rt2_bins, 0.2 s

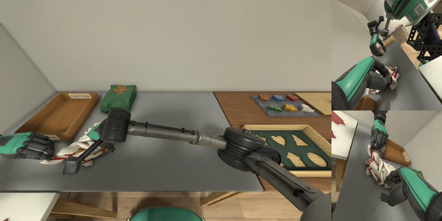R 349 219 95, 3 7 -100, 50 86 7, 30, tips 15 24 124, 21 69 125, 4 69 125, -12 70 121, -28 72 109. L 321 441 72, 3 -44 -90, -7 89 -44, 0, tips 16 -46 121, 20 -57 125, 4 -56 124, -13 -52 122, -28 -54 109. Base. Head 0 36. Camera 150 0 480, 71 0 -70, 0 -100 0

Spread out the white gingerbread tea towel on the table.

0 128 128 128 128 128 128 176 128 128 128 128 128 128 128 128 128 128 128 128 128 128 128 128 129 128 129 127 129 254 128 128 128 128 128 128 128 128 128 128 128 128 128 128 128 128 128 128 128 128
